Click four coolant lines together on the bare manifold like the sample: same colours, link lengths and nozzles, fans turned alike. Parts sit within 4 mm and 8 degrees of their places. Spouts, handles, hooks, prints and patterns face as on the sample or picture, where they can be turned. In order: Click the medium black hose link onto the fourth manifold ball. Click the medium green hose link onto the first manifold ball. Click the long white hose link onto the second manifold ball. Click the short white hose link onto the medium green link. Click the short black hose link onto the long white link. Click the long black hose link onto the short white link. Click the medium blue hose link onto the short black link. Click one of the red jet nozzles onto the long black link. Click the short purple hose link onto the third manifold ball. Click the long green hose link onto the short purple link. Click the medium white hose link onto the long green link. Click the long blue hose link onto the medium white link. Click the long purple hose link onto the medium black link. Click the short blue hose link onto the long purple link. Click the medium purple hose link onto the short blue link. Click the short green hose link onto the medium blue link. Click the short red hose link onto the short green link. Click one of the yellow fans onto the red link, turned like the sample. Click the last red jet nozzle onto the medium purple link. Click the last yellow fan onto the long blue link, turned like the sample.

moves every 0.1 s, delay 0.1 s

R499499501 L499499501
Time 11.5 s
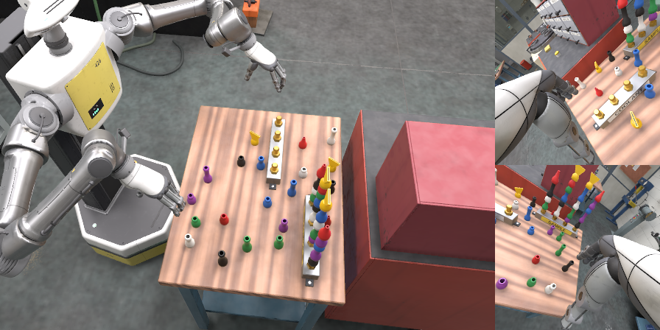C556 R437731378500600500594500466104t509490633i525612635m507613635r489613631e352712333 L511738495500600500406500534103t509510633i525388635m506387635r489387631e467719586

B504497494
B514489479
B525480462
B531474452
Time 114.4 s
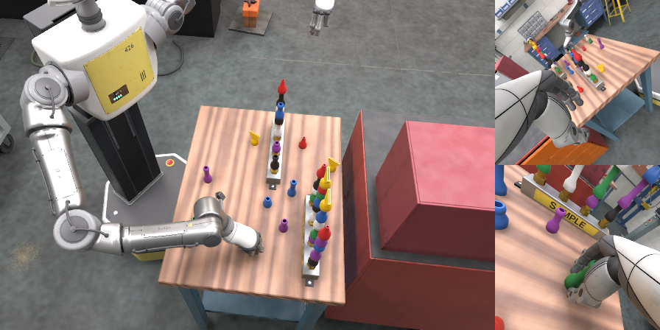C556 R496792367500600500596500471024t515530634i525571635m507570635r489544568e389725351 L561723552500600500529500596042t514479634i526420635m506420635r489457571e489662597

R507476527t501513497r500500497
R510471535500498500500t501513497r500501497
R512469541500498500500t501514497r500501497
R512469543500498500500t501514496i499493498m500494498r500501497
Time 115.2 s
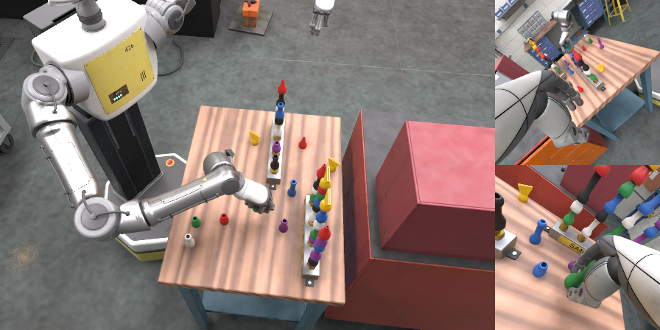C556 R505771396500600499597499475024t515530634i525571635m507570635r489545561e405718357 L561723552500600500529500596042t514479634i526420635m506420635r489457571e489662597

R513474546500498500500t501514496
R513474547500498500500t501514496
R513475548500498500500t501514496
R513476549500498500500t501514496e533490529
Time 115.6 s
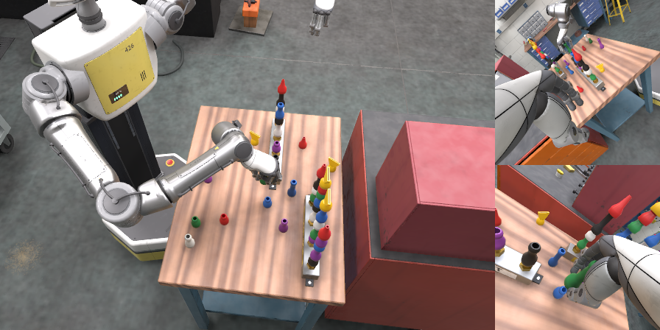C556 R511761415500600499598499478024t515530634i525571635m507570635r489547560e418712365 L561723552500600500529500596042t514479634i526420635m506420635r489457571e489662597

R514479550500498500500t501514496e533492533
R514482550501498500500t501514496e532491535
R514488550500498500500t501514497e530492537
R514495549500498499500t501514497e527497538
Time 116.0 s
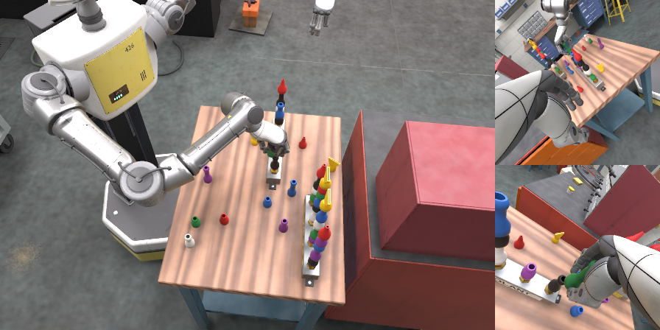C556 R518752436500600500598500481024t515530634i525571635m507570635r489547560e431708377 L561723552500600500529500596042t514479634i526420635m506420635r489457571e489662597

R510510539500498499500t501513496
R506523524t501514496
R502525510t501514496
R499520502501499499500t501514497
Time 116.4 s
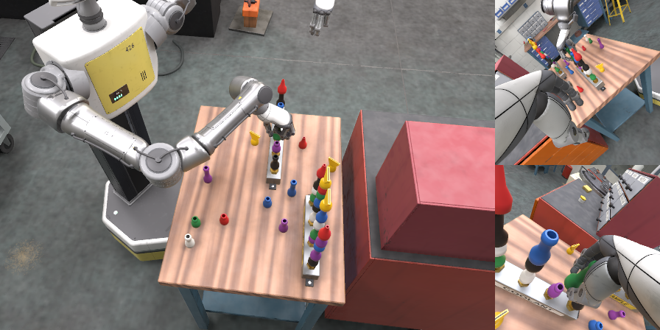C556 R523756452500600499599500483024t515530634i525571635m507570635r489547560e440709390 L561723552500600500529500596042t514479634i526420635m506420635r489457571e489662596

R498511500t501514497
Rt501514496
Rt501514496
Rt501514496
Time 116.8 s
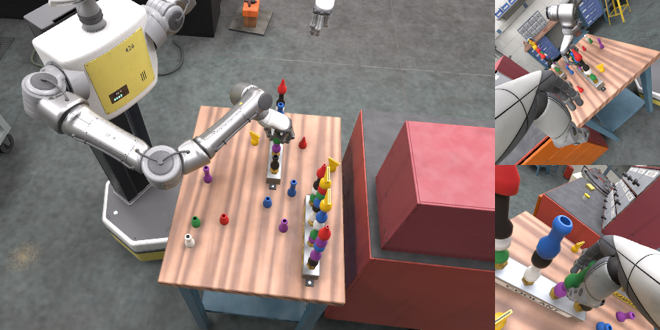C556 R523761453500600500599500484024t515530634i525571635m507570635r489547560e439712390 L561723551500600500529500596042t514479634i526420635m506420635r489457571e489662596

Rt501517495i499491498m499492497
R498502499501500501500t503528490i498485495m499487494r500499501
R498506499t503533487i498483494m499484493
R498509499501500501500t503534487i497482494m499483493
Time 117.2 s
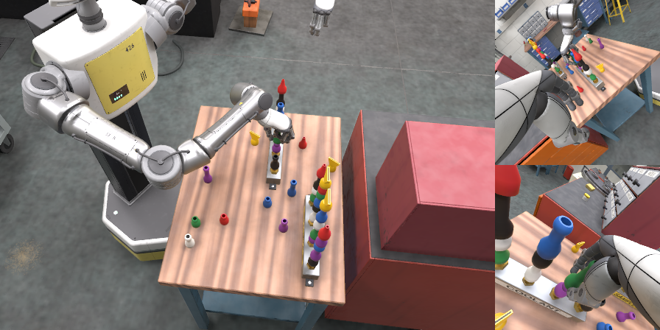C556 R523762453500600501599500484023t515531634i526570635m506570635r489547560e439712390 L561723552500600500529500596042t514479634i526420635m506420635r489457571e489662596

R498511500t503534486r499501499
R498515500t503534486i497482494m500484493e498513504
R498517500t503534486
R498516500t503534486
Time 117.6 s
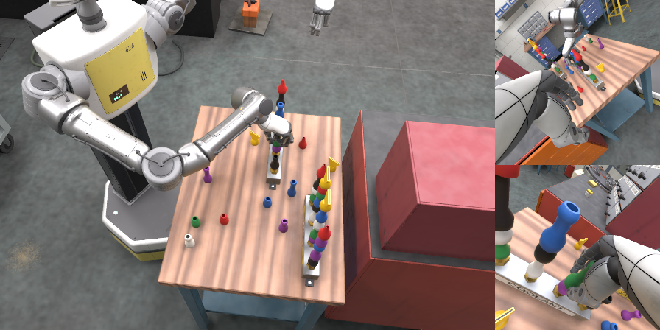C556 R523767453499600502599501484022t515531634i525570635m506569635r489547560e438715391 L561723552500600500529500596042t514479634i526420635m506420635r489457571e489662596

R499517500t504534486
R499509500t504534487
R499501499t504534487
R499499500t504534487
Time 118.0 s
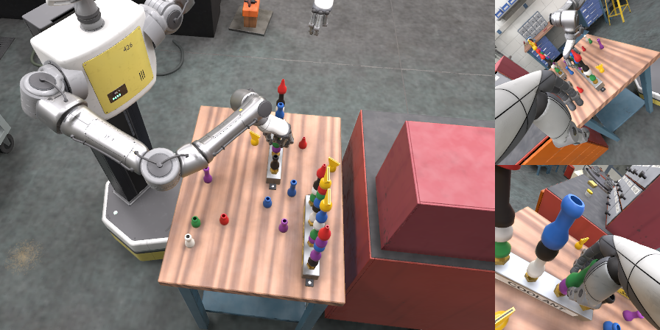C556 R523768453500600501599501484022t515531633i526569635m507569634r488547560e438716391 L561723552500600500529500596042t514479634i526420635m506420635r489457571e490663597

Rt504534486
Rt504534486
Rt504534486
Rt504534486
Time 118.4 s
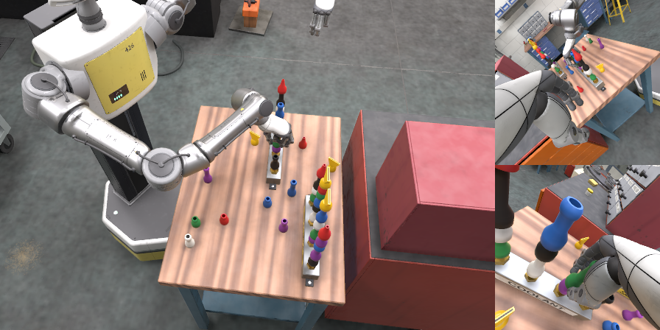C556 R523767453499600501599502484022t515531634i526569635m507569634r488547560e438715391 L561723552500600500529500596042t514479634i526420635m506420635r489457571e489662597

R499498500t504534486
R499497500t503526491i498487496m499488495
R499498500t501509498i499495499m500496499
R498499500t500499500i500501500m501500500
R498497500499500499500m500501500
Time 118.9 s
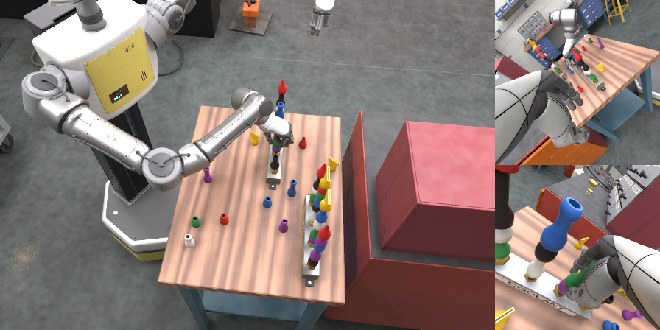C556 R523767453499600501599502484024t515530634i526570635m507570635r488547560e438715391 L561723552500600500529500596042t514479634i526420635m506420635r489457571e489662597

R498494500498500499500
R498484501t500500499i500500499m500501500
R498473500t500498499i500502499m500502499
R498461500t499494500i500507500m500507500r500499503e504481499
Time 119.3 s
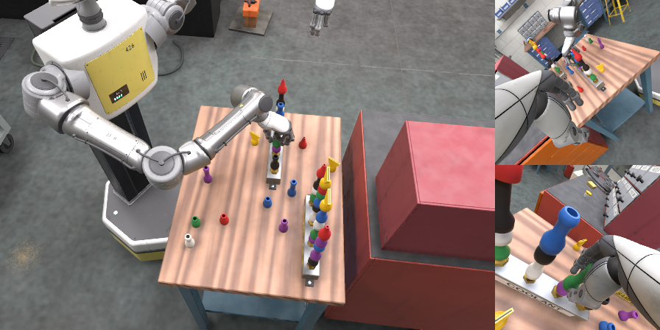C556 R523763453499600500599500484026t515529633i526571635m507571635r488547560e439713391 L562723552500600500529500596042t514479634i526420635m506420635r489457571e489662596

R497454498t499493501i500508501m500508501r501497507e504479499
R489456488m500506501r501497507e497480488
R478464477r501498507e488483475
R469481465r500499505e479494466
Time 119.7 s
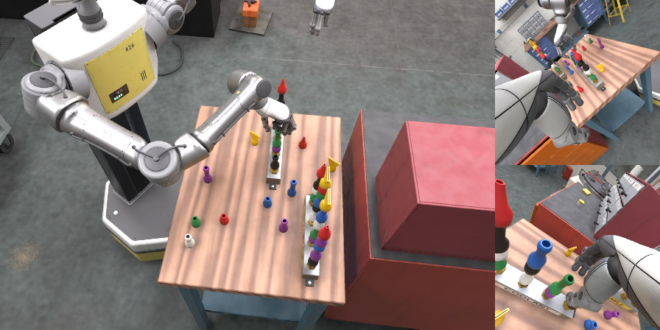C556 R520746450500600500599500484040t514523634i526579636m507579635r489544567e439705388 L561723552500600500529500596042t514479634i526420635m506420635r489457571e489662596

R463495460500500500500e471504461
R460506457
R460510458
R461513458
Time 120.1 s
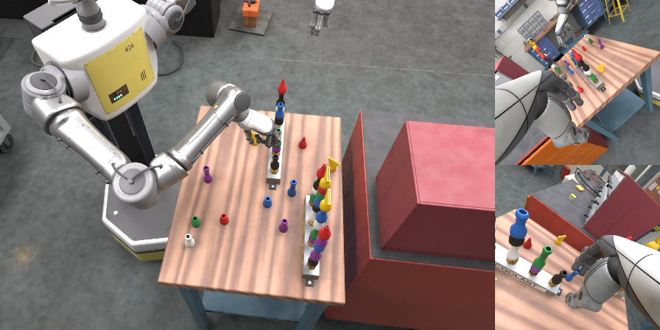C556 R505744434501600500599499484041t514522634i526580636m507579635r489543571e427704372 L561723551500600500529500596042t514479634i526420635m506420635r489457571e489662596

R462516459e458513467
R462517459e455514469
R462518459e452512471
R462518459e450507473
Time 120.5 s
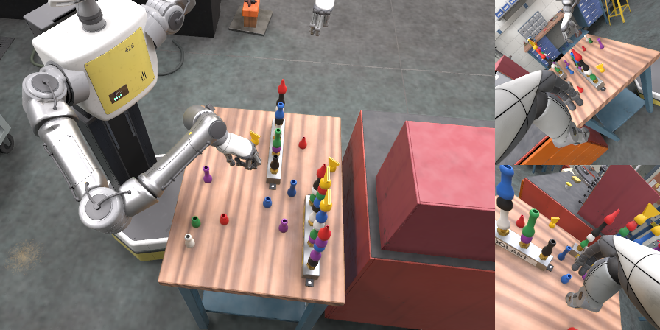C556 R490750417501600500599499484041t514522634i526580636m507579635r489543571e409709357 L561723552500600500529500596042t514479634i526420635m506420635r489457571e489662597

R462518459e449506477
R463519460e447507480
R463520460
R463521461
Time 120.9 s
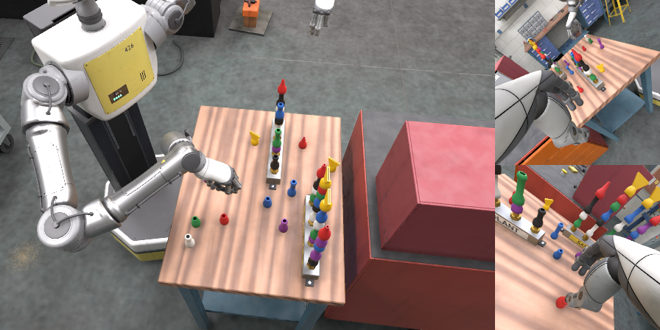C556 R475758400500600500599500484041t514522634i526580636m507579635r489543571e387712347 L561723552500600500529500596042t514479634i526420635m506420635r489457571e489662597

R464521461
R464522461
R464522462
R467521465
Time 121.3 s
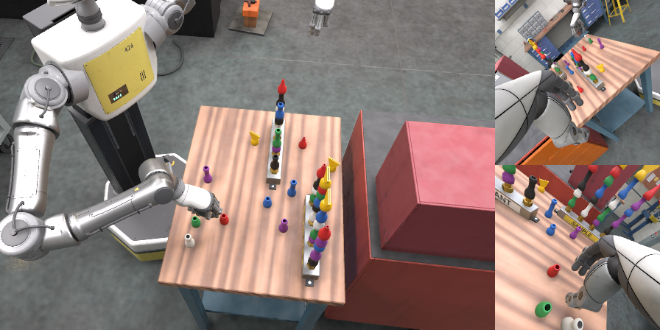C556 R460768384500600500599500484041t514522634i526580636m507579635r489543571e364711342 L561723552500600500529500596042t514479634i526420635m506420635r489457571e489662597

R472519470
R480516478
R486512485
R493506492
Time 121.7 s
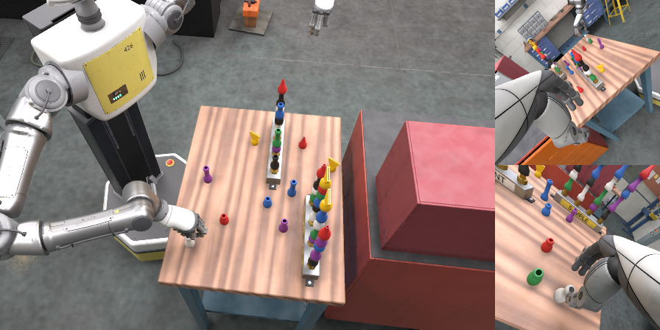C556 R450775373500600500599500484041t514522634i526580636m507579635r489543571e347710342 L561723552500600500529500596042t514479634i526420635m506420635r489457571e490663597

hold
hold
hold
R499515500
R499531500500501499500
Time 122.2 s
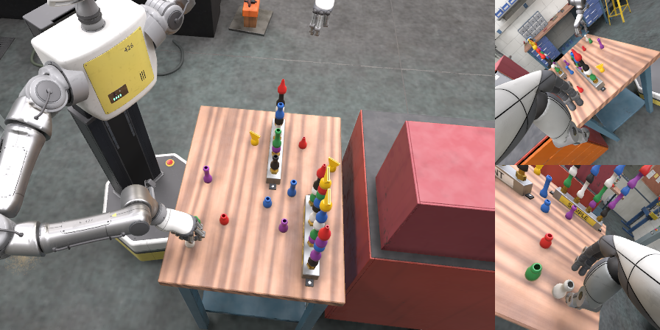C556 R449776371500600500599500484041t514522634i526580636m507579635r489543571e345710342 L561723552500600500529500596042t514479634i526420635m506420635r489457571e490663597

R499538500
R498533499t500502500i500497500m500498500
R498521500500500500500t501505500i500494500m500495500
R499509500i500494500
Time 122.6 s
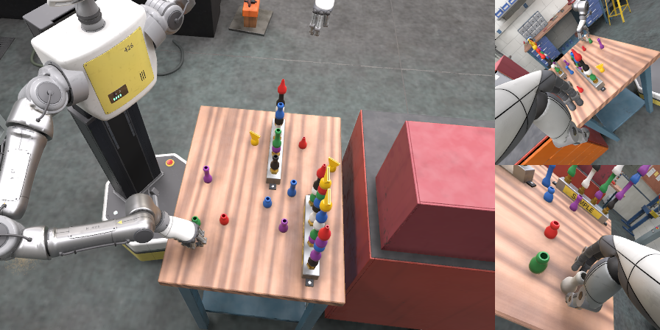C556 R449790371500600500599500483041t514522634i526579636m507579635r489543571e346717343 L561723552500600500529500596042t514479634i526420635m506420635r489457571e490663597

Rt501504500i500494500m500495500
Rt501504500i500494500m500495500
Ri500494500m500495500
Rt501504500i500494500m500495500
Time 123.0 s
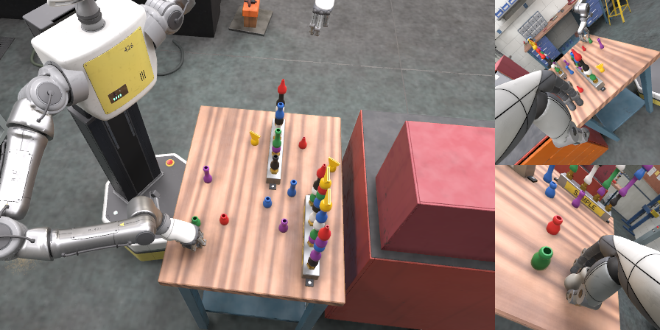C556 R449792371500600500599500483029t515527634i526571636m507573635r489543571e346719344 L561723552500600500529500596042t514479634i526420635m506420635r489457571e490663597

Rt500499500i500499500m500494500
R498500500t500504499i499497499m500498499
Rt501511497i499495498m499497498r500501498
Rt502516497i499494498m499497498r500500497
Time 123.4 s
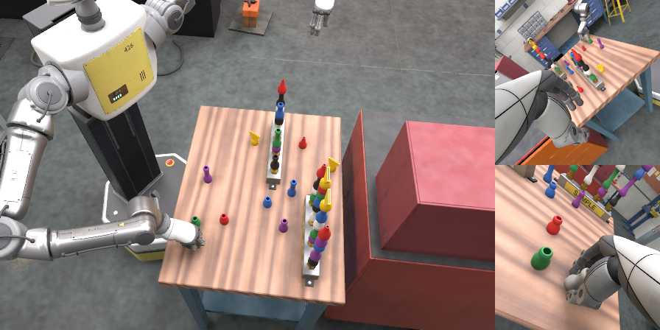C556 R449792371500600500599500483026t515527634i526568636m507569636r489543571e346719344 L561723552500600500529500596042t514479634i526420635m506420635r489457571e490663597

Rt501512498r500500497
R500498501t501511498r500500497
R503490504t501510497i499493498m500496498r500500497
R508481510t501511497r500500497
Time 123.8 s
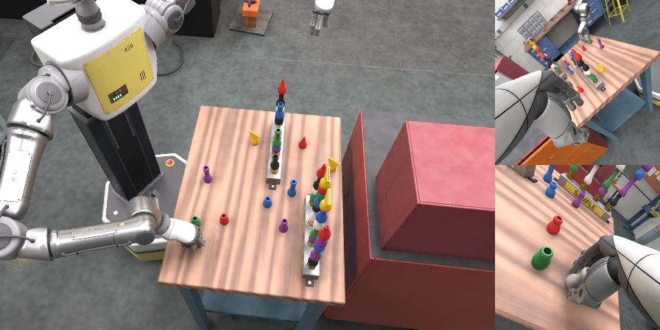C556 R450792372500600500599500483024t515529634i526569636m506569635r489544567e346719344 L561723552500600500529500596042t514479634i526420635m506420635r489457571e490663597

R516474519t501511497r500501497
R523470527t501512497r500501497
R528470533t501512497r500501497
R531471535t501513497i498492498m500495498r500501497
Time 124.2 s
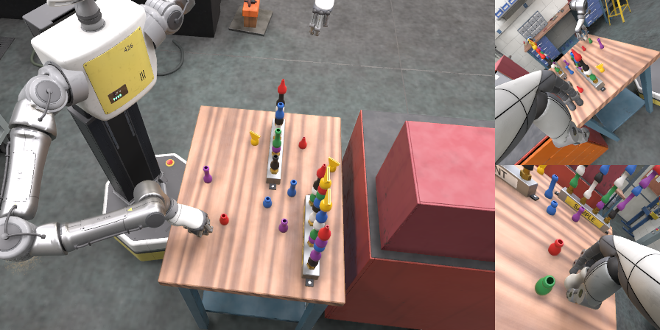C556 R457781380500600500599500483024t515529634i526569636m507569635r489544563e354718343 L561723552500600500529500596042t514479634i526420635m506420635r489457571e490663597

R532472537t501514497
R532472537t501514496m500494498r500501499
R532473537t501514496i499491497r500501499e553502512
R532474538t500514496
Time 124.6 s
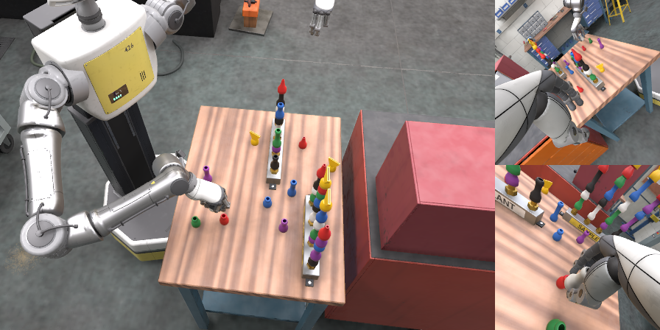C556 R471770395500600500599500483024t515529634i526569636m507569635r489546561e374718345 L561723552500600500529500596042t514479634i526420635m506420635r489457571e490662597

R532476538t500514496
R533476538t500515497
R533476539t500515497i498492498
R533477539t500515497
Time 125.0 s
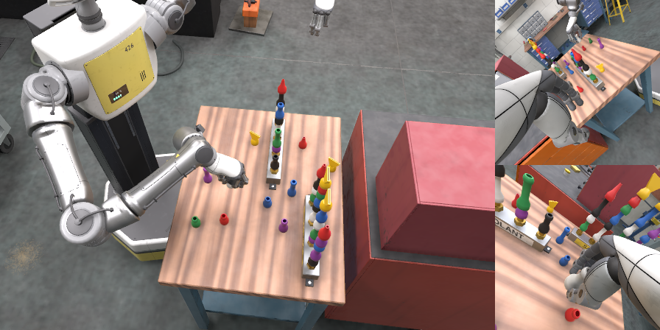C556 R485760411500600500599500483024t515529634i526568635m507569635r489546560e396717352 L561723552500600500529500596042t514479634i526420635m506420635r489457571e489662597

R533478539t500515496e548492529
R533478539t500514496e546492532
R533479539t500514496e543489533
R534480539t500514496e541486535
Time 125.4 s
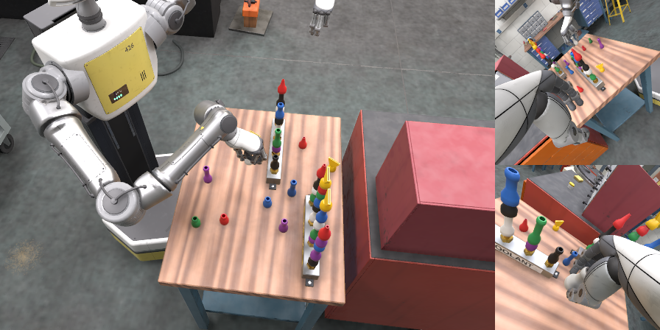C556 R500751428499600500599501483024t515529634i526569636m507569635r489546560e417713364 L561723552500600500529500596042t514479634i526420635m506420635r489457571e489662597

R534481539t500514496e539488539
R533482539t500514496
R530486536t500514496
R526491531t500514496
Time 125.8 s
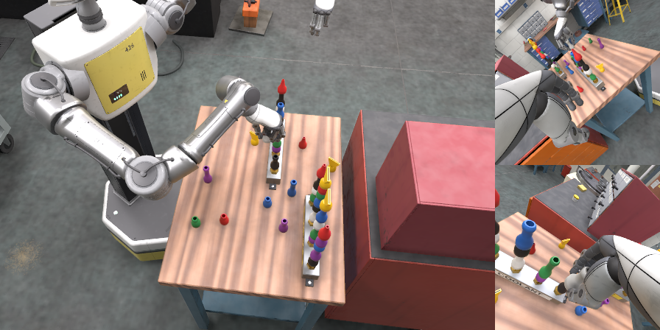C556 R515744444499600500599501483024t515529634i526569636m507569635r489546560e433707379 L561723552500600500529500596042t514479634i526420635m506420635r489457571e489662597

R519497523t500514496
R512502514t500514496
R505503506t500514496
R501501501t499514496
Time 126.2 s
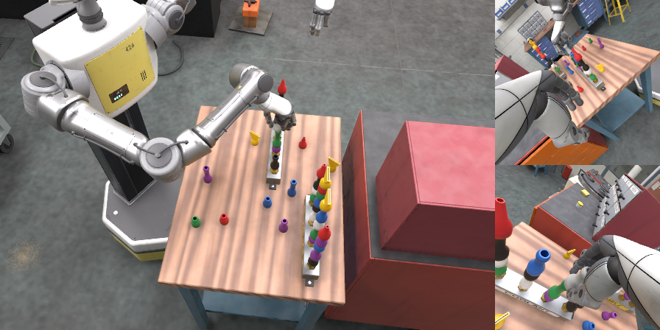C556 R523744453499600500599501483024t515529634i526569636m507569635r489546560e441703390 L561723552500600500529500596042t514479634i526420635m506420635r489457571e489662596

Rt499514496
Rt499514497
Rt500518496i499489497m500493498r500500501
R498502500502500498500t501529490i498484494m499488495e498509499
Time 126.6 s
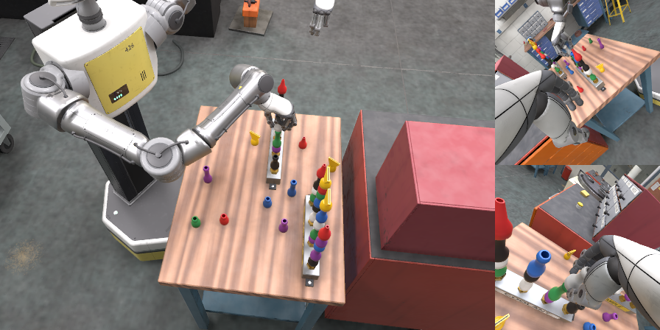C556 R523744453500600500599500483024t515529634i526568636m507569635r489546560e441704391 L561723552500600500529500596042t514479634i526420635m506420635r489457571e489662596

R498505499503500498500t502534487i497482493m499485494e496513497
R498509499t502535486i496480493m499484493
R498511499501500499500t502535486r500500499
R498515500t502535486
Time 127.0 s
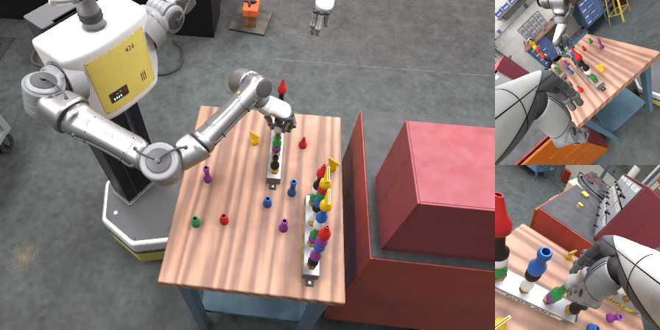C556 R523747453502600502599499483022t515530634i526568636m507568635r489546561e440707390 L561723552500600500529500596042t514479634i526420635m506420635r489457571e489662596

R499517500t502534486
R498517500t502534486
R499518500t504535486m499484493
R500510499t504534487
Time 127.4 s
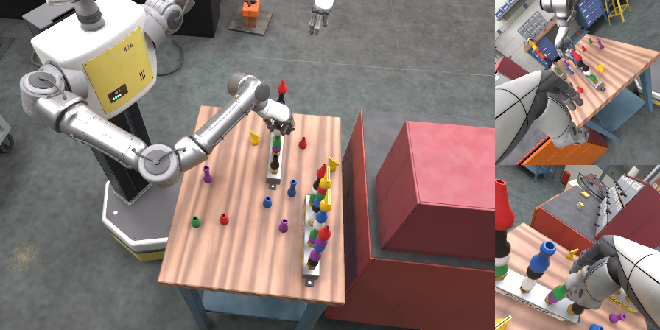C556 R523750453503600503599497483021t515531633i526568636m507569634r489546560e439709389 L560722552500600500529500596042t514479634i526420635m506420635r489457571e489662597

R499502499t504534487
R499501499t504534487
R499501500t504534487
Rt504535487i497481493
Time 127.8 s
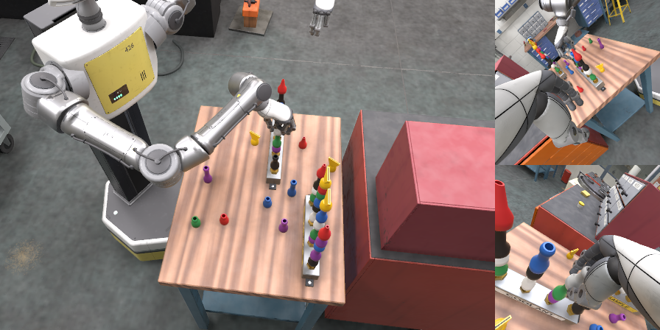C556 R523750453502600503599498483022t515530634i526567636m506568634r489546560e439709389 L561723552500600500529500596042t514479634i526420635m506420635r489457571e490663597

Rt504535487
Rt504535487
R498499500t504535487
R498497499t503527491i498486495m500488495
R499498500t501509498i499495499m500496499
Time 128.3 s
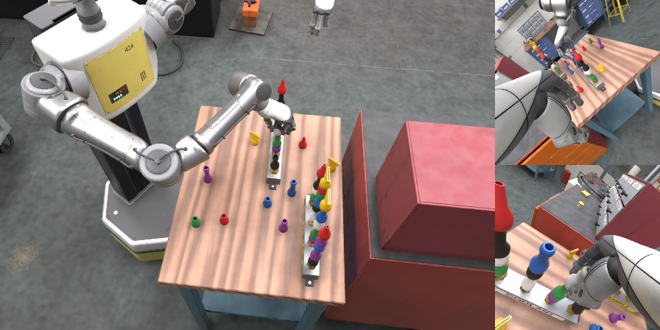C556 R523749453502600503599498483022t515530634i526568636m506568634r489546560e439708389 L561723552500600500529500596042t514479634i526420635m506420635r489457571e489662597

R499499500t500499500i499500500m500500499
R498497500499500501500i500501500m500501500
R499494499497500502500e503497505
R501487494498499501500t500500499i500501500m500501500
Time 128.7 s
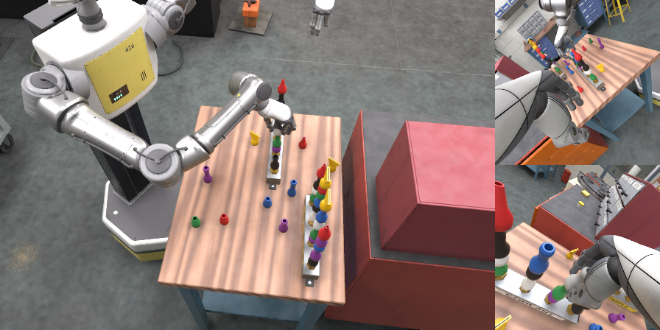C556 R523749453502600502599499483026t515527634i526569636m506570635r489546560e440708389 L561723552500600500529500596042t514479634i526420635m506420635r489457571e489662596

R504483486499498500500t500498499i499503499m500502499
R508490472500497500500t499495499i499508499m500507500r500499503
R512502459500496500500t499493501i500510500m500509501r500498506
R515515453500495500500t499496501r500498508e488513485
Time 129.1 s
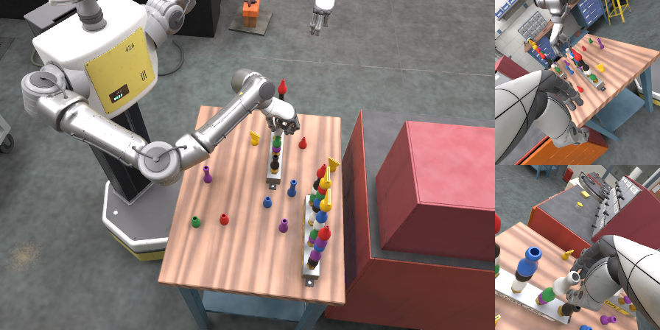C556 R525745447500600500599500486030t515526633i525572635m506572634r489546560e439705387 L561723552500600500529500596042t514479634i526420635m506420635r489457571e489662596

R516523453500495500500r500498507
R515531457500496500500i500501500r500499505
R513534461500496499500r500500503
R509537470500496499500
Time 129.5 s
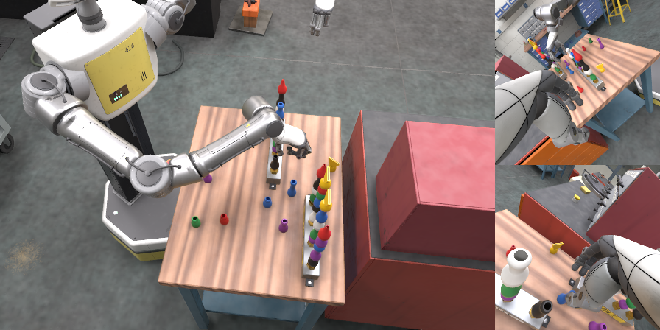C556 R532753428499600500600501492042t514521634i526580636m506579635r489543569e434710382 L561723551500600500529500596042t514479634i526420635m506420635r489457571e489662596

R506536479500496499500r500500501
R502530489500497499500
R500522496
R499511499
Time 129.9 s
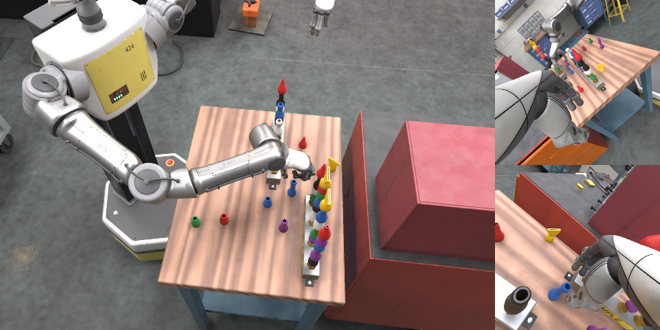C556 R536768418500600500600500498042t514522634i526580636m506579635r489543571e431718381 L561723552500600500529500596042t514479634i526420635m506420635r489457571e489662596

hold
hold
hold
R498511500
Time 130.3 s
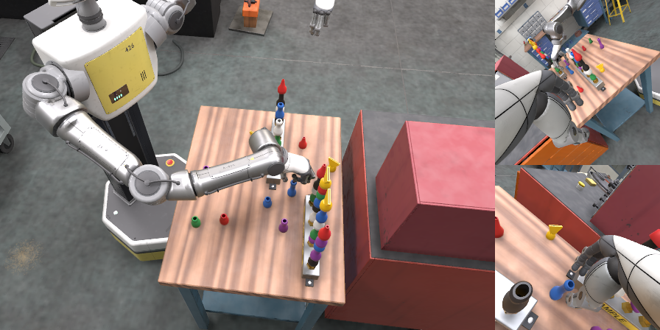C556 R536771418500600500600500498042t514522634i526580636m506579635r489543571e431719381 L561723552500600500529500596042t514479634i526420635m506420635r489457571e489662596

R498523500500499500500
R499534500e501511508
R499537499e503507508
R498534500e503505508
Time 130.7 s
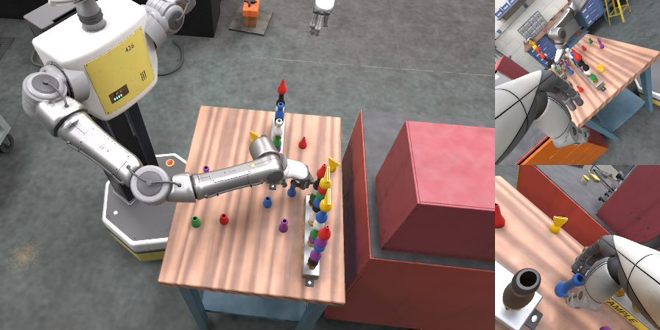C556 R536782418500600500600500499042t514522634i526580636m506579635r489543571e431722383 L561723552500600500529500596042t514479634i526420635m506420635r489457571e489662596

R498526500t500502500i500497500m501498500
R498515500t501505500i500493500m501495500
R498507500t501505500
Rt501505500i500493500m500495500
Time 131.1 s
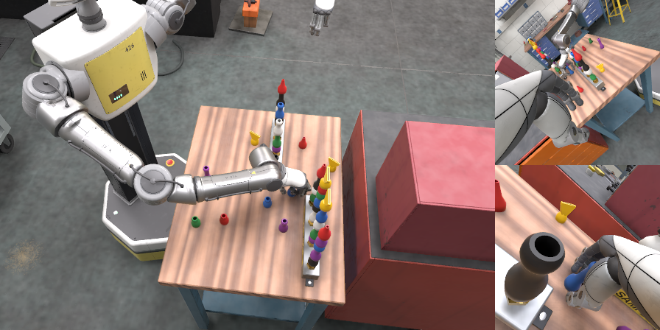C556 R536792418500600500600500499035t514524634i526576636m507576635r489543571e431725385 L561723552500600500529500596042t514479634i526420635m506420635r489457571e489662596

R499499500t501504500i500493500m500495500
Rt501504500i500493500m500495500
Rt500499500i500498499m500495500
Rm500495500
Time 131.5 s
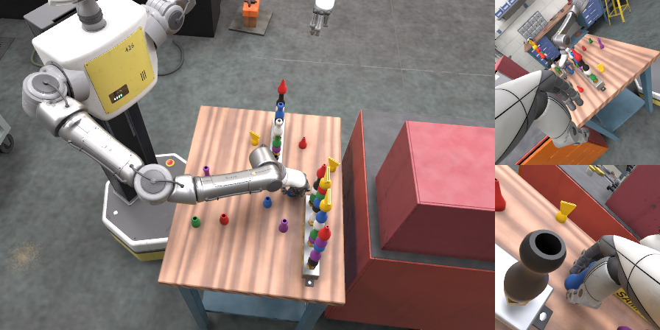C556 R536792418500600500600500499026t515527634i526569636m507570635r489543571e431725385 L561723552500600500529500596042t514479634i526420635m506420635r489457571e489662596

Rt500502500i499497499m500499500
Rt501509498i499494499m500499499
Rt502514497i499493499m499497498r500500497
Rt501513497
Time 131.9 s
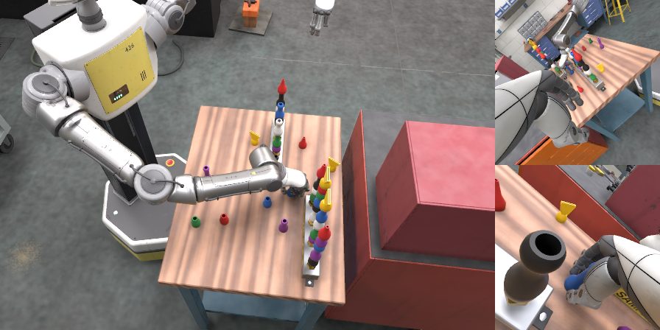C556 R536792418500600500600500499025t515527634i526568636m507569635r489543571e431725385 L561723552500600500529500596042t514479634i526420635m506420635r489457571e489662596

R498497500t501512497i499492498m500496498r500500497
R498489500t501512498r500500497
R498477500t501512498r500500497
R499465499t501512498m500496499r500500497
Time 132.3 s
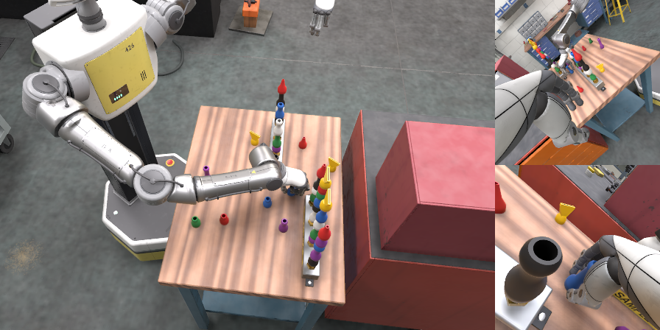C556 R536790418500600500600500499024t515528634i526568636m507569635r489543567e431724385 L561723552500600500529500596042t514479634i526420635m506420635r489457571e489662596

R498456500500501500500t501513497r500501497
R497450503t501513497r500501497
R496449506t501514496i498491497m499495498r500501497
R494450512t501515496i498490497m499494498
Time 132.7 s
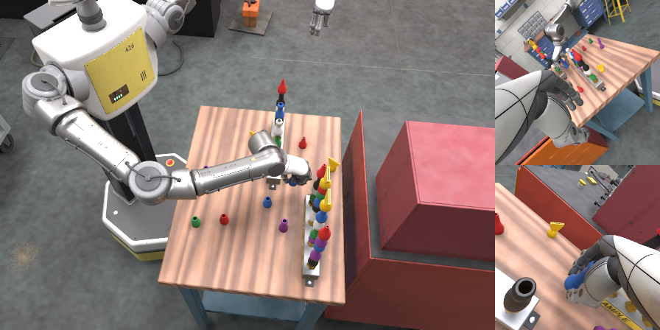C556 R535772419500600500600500498024t515528634i526568636m507569635r489544563e432715380 L561723552500600500529500596042t514479634i526420635m506420635r489457571e489662596

R492452518t501515496r500501498e506476500
R490454524t501515496e507478503
R489456526t501515496r500502499e507479505
R487458529t501515496
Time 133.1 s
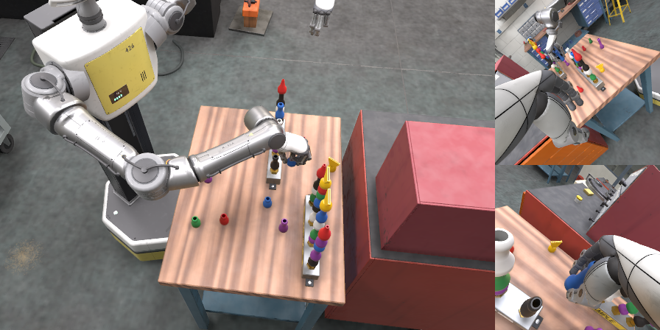C556 R533752427501600500600499498024t515528634i526568636m506568635r489545561e433704379 L561723552500600500529500596042t514479634i526420635m506420635r489457571e489662596

R486460532t501515496
R485463534t501515496
R486466535500501500500t501515496
R486472535t501515496
